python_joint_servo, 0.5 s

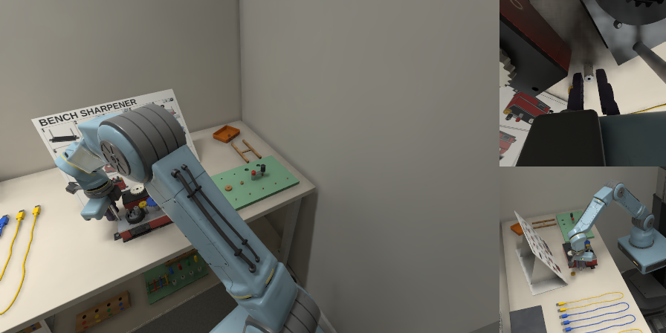R joints -16 36 5 88 -21 66 129, 590 182 31, 0 0 -100, -81 58 0, 18. Torso joints 352. Base. Camera 6 130 550, 59 -50 -64, -64 -76 0
arm.servo_j([-0.276, 0.626, 0.085, 1.529, -0.374, 1.157, 2.255])
arm.gripper.move(0.018)
torso.move(0.352)
base.move(0.000, 0.000, 0.000)

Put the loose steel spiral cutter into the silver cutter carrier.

arm.servo_j([-0.280, 0.628, 0.085, 1.541, -0.367, 1.138, 2.265])
